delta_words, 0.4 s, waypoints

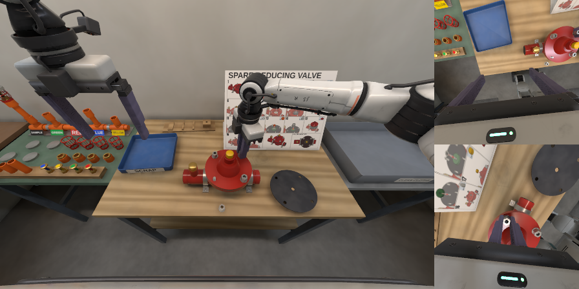R 94 435 348, 0 100 0, 27 0 -96, 18. L -250 247 260, 0 100 0, 100 0 -1, 128. Base. Head 0 48. Camera 565, 0 74 67, 100 0 0

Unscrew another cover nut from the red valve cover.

R left 1 up 1 near 1 ccw 52 close 18 L right 0 B500500500
